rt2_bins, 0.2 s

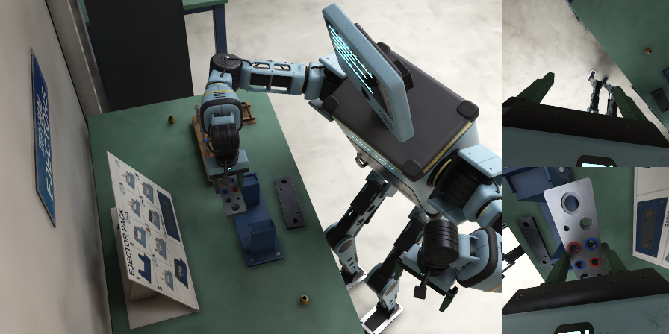R 507 -215 174, 0 0 -100, 92 -40 0, 58. L 388 372 278, -1 0 -100, 17 -99 0, 110. Base. Camera 1078 646 1510, -38 -51 -77, -79 62 -1

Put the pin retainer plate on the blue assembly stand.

0 112 152 123 127 128 128 144 128 128 128 128 128 128 0 128 128 128
